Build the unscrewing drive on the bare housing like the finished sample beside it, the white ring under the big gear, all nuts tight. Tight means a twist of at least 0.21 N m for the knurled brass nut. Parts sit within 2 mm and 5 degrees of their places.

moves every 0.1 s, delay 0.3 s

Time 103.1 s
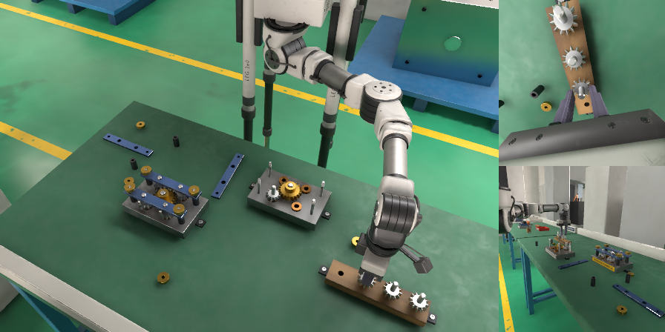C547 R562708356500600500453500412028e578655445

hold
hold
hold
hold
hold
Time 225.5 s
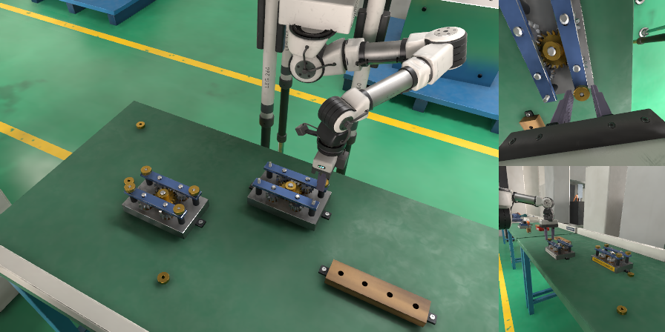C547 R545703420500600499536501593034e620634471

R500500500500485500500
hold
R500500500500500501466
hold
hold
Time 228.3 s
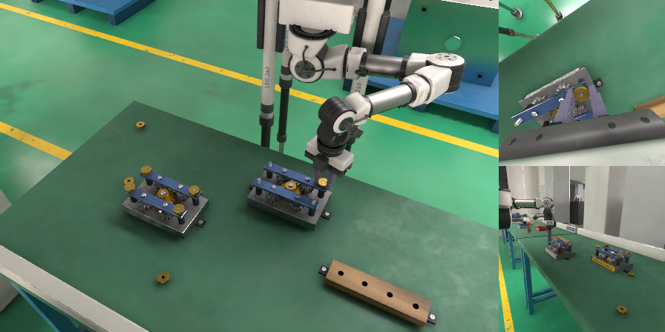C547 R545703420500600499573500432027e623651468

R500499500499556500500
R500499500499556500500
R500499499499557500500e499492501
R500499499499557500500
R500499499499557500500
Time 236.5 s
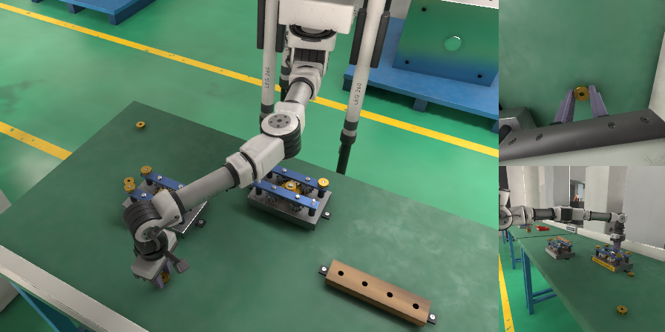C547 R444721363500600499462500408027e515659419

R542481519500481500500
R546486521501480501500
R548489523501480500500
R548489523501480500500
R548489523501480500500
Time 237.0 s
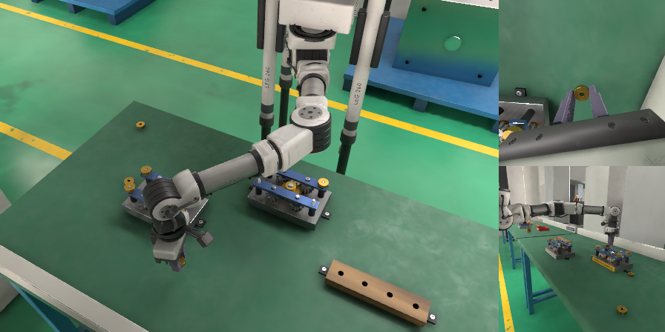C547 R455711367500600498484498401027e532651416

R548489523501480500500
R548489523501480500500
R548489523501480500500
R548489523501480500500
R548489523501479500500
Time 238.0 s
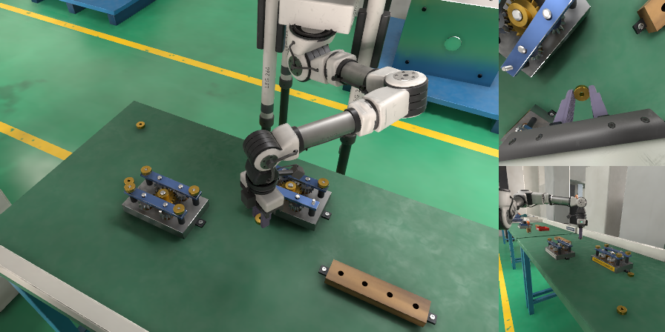C547 R505699390500600499554500416027e584637430

R545490522501481500500
R540492519500483499500
R533495515500486499500
R521503510501490500500
R512511506501494500500
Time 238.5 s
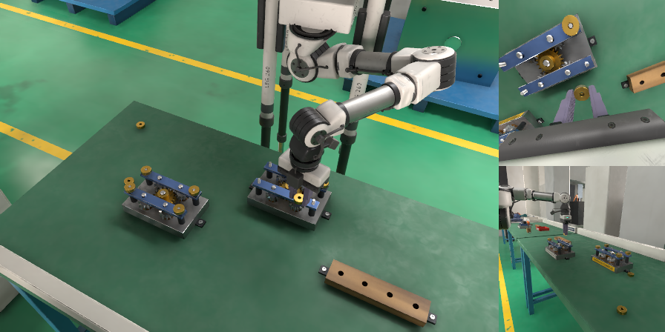C547 R529694401499600499579500439027e605633448

R505513502500497500500
R502509500
R500504500
hold
R500500500
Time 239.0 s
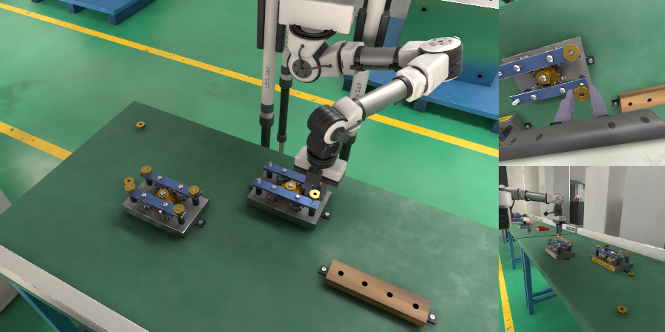C547 R537697405500600499587500450027e612632457

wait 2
R500501500
R500503500
R499505500
R499506500
R500506500
R500506500
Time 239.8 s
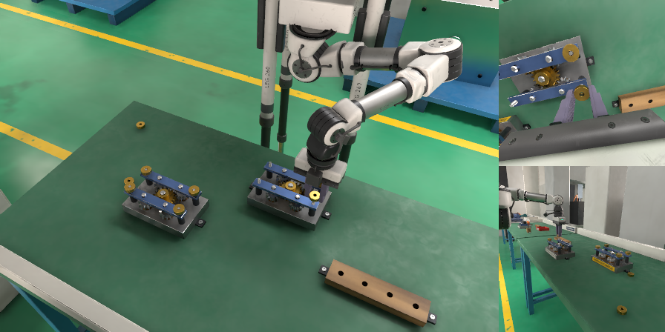C547 R537698405500600499587500450027e612633457

R500505501
R500505501
hold
R500501500
hold
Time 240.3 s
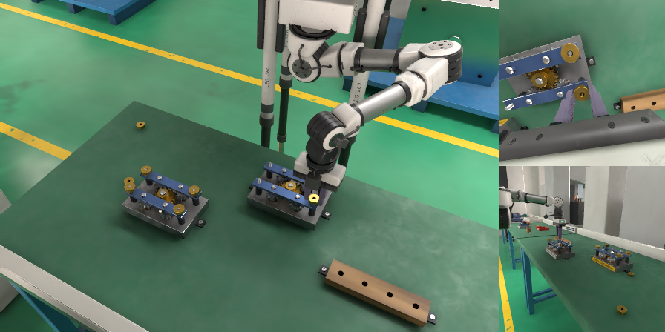C547 R537701405500600499587500450027e612634456

hold
R500501500500521500500
R500501500500543500500
R500501500500554500500
R500501500500555500500
R500501500500555500500
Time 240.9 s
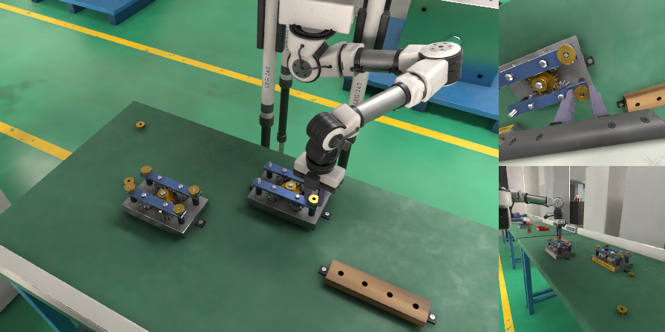C547 R537702405500600499577500436027e612635456

R500501500500556499500
R500501500500556499500
R500501500500555500500
R500501500500555500500
R500501500500555500500
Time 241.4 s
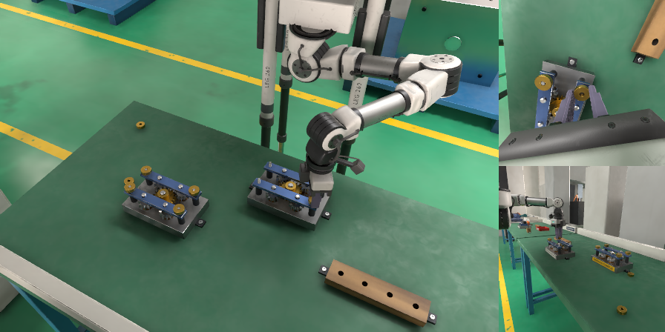C547 R537702405500600499492499400027e613643455

R500501500500556500500
R500501500500556500500
R500501500500556500500
R500501500500555500500
R500501500500555499500
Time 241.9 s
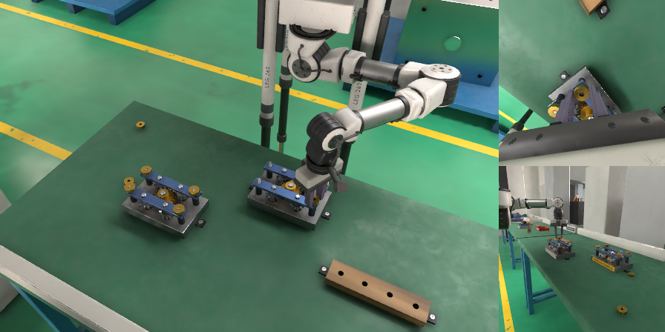C547 R537702405500600499419499441027e614649454

R500501500500555499500
R500501500500556500500
R500501500500552500510
R500501500500534500507
R500501500500515499500
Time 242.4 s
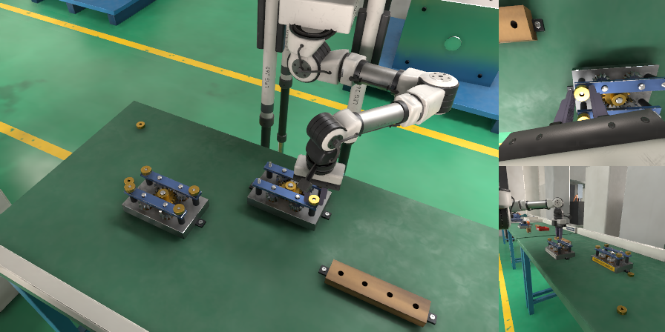C547 R537702405500600500409500541027e614654453

hold
hold
hold
R500500500500498500500
R500500500500492500500
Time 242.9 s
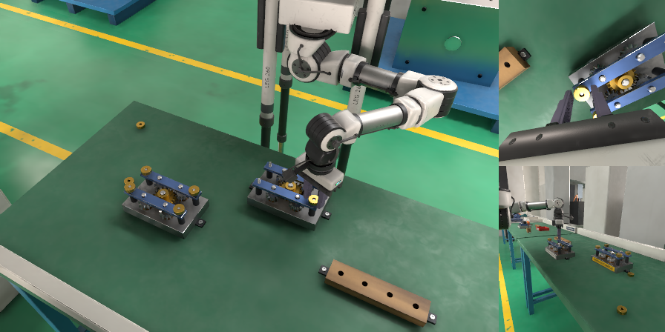C547 R537702405500600500433501574034e614656452

R500500500500483501500
R500500500500467501500
R500500500500452500500
R500500500500444500500
R500499500500443500500e500494501
R500499500500443500500
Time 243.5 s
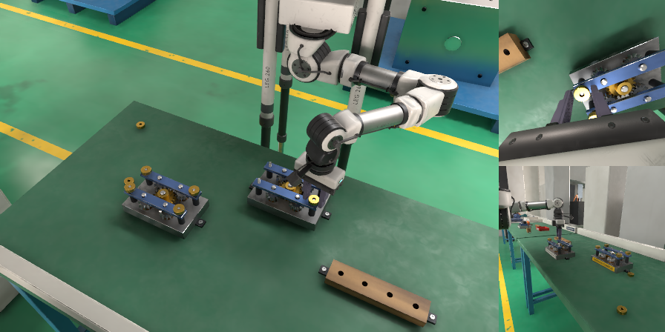C547 R537702405500600500421500562034e614655453

R500500500500443500500
R500501500500443500500
R500500500500443500500
R500500500500443500500
R500500500500443500500
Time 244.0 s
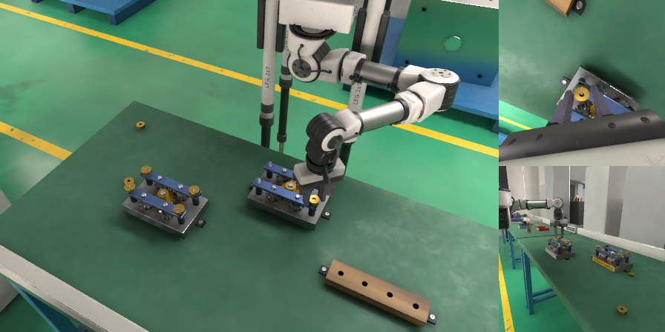C547 R537702405500600500408500461034e614651453

R500500500500443500500
R500500500500442500500
R500500500499442500500
R500500500499443500500
R500500500500443500500
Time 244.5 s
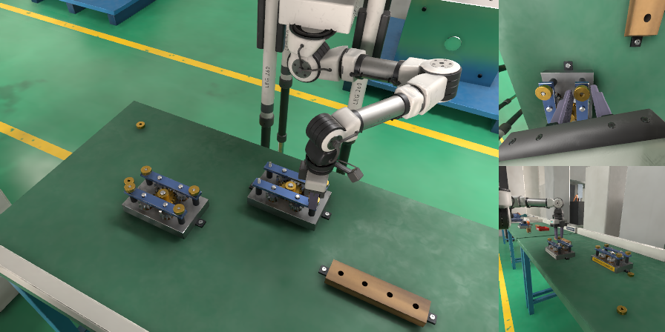C547 R537702405500600500482500402034e613644454

R500500500500443501500
R500500500500443500500
R501500500500443500500
R500499500500443500500e499494502
R500499500499443500500e502503501
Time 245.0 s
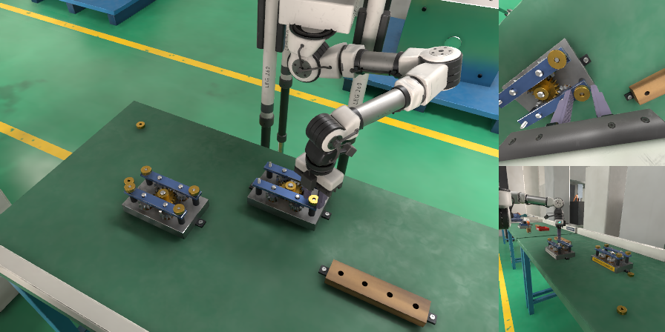C547 R537702405500600500574500432034e612637456

R500500500500443500500
R500500500500443500500e501504499
R500500500500443500500e501502500
R500500500500443500500
R500500500500442500500e500500500
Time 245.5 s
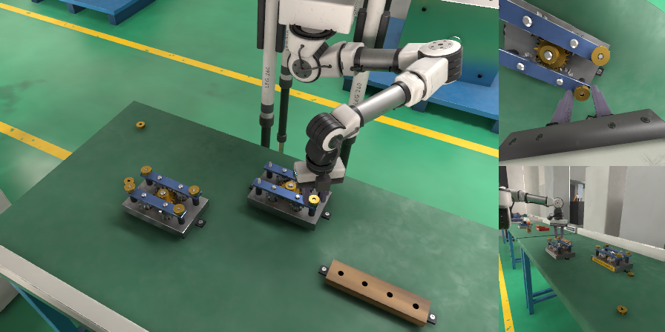C547 R537702405500600500597500525034e611633457

R499500500500442500500e501504499
R500501500500443500500
R501500500500447500500
R500499500500465500500
R500500500500485500500
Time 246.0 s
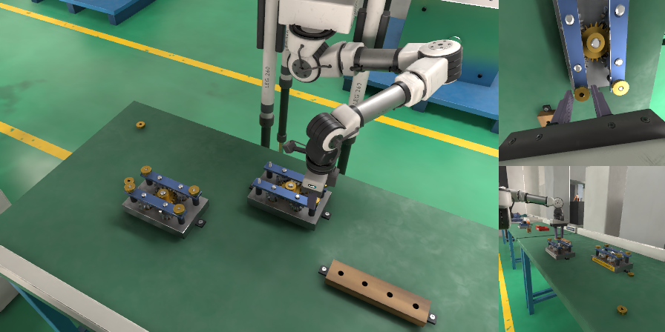C547 R537702405500600500531500595034e612634456

hold
R500500500500500500485
hold
hold
hold
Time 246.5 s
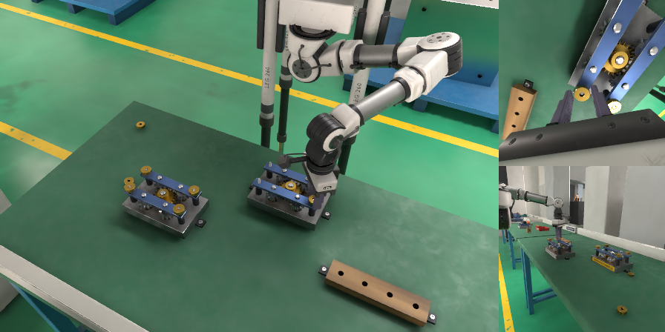C547 R537702405500600500480500598034e610630457

hold
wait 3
R500500500500523500500
R500500500500546500500
R500500500500558500500e506521496
R500500500500558500500
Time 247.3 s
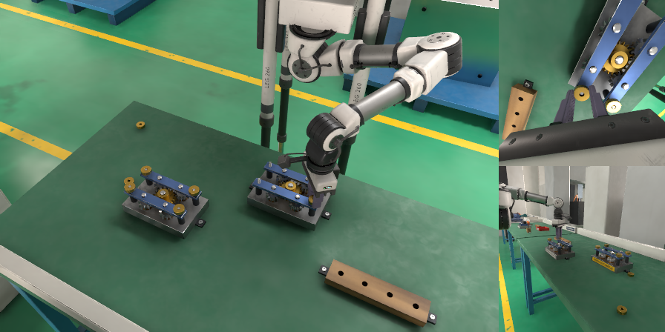C547 R537702405500600500480500598027e610630457

R500500500500558500500
R500500500500559500500
R500500500500559500500
R500500500500558500500
R500500500500558500500
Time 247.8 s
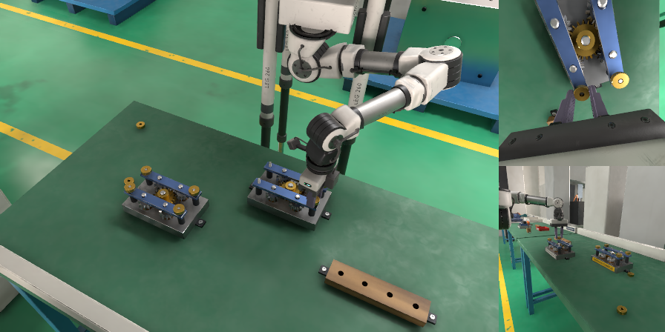C547 R537702405500600500565500576027e613638456

R500500500500559500500
R500500500500559500500
R500500500500558500500e501515497
R500500500500558500500
R500500500500559500500
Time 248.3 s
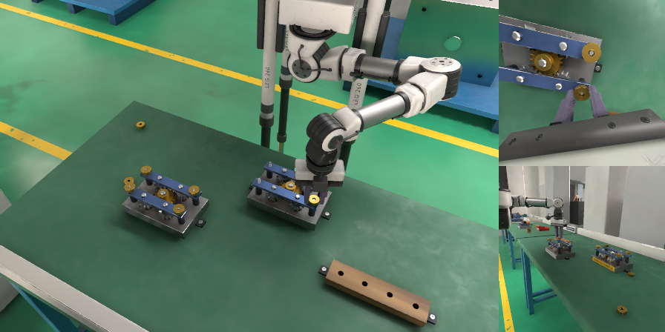C547 R537702405500600500599500484027e614645454

R500500500500559500500
R500500500500558500500
R500500500500558500500
R500500500500559500500
R500500500500559500500
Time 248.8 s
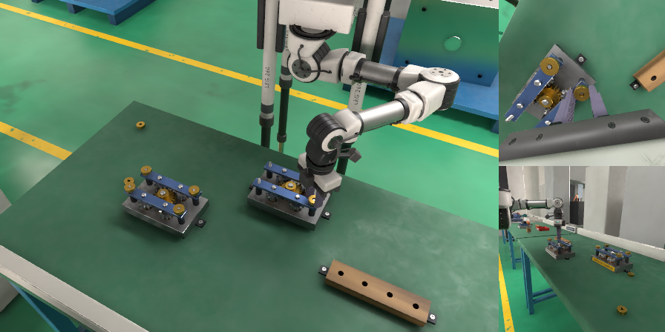C547 R537702405500600500538500407027e614651453

R500500500500559500500
R500500500500558500500
R500500500500558500500e501497501
R500500500500558500500e500493501
R500500500500559500500
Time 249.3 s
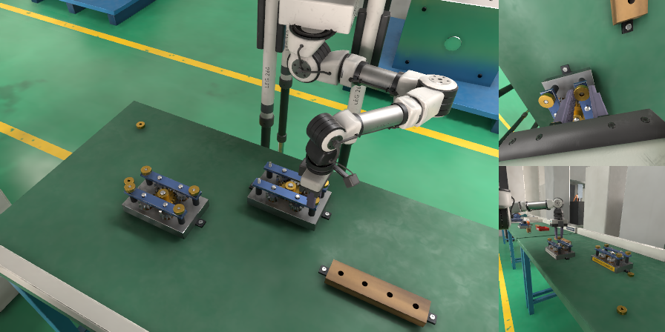C547 R537702405500600500441500419027e614656452

R500499500500559500500
R500499500500559500500
R500499500500558500500
R500499500500555500510
R500499500500536500507
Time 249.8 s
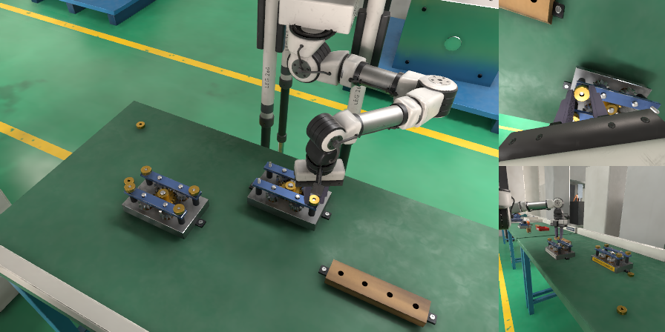C547 R537702405500600500400500508027e614656452

R500499500500515500500
hold
R500500500500499500500
R500501500500492500500
R500501500500482500500
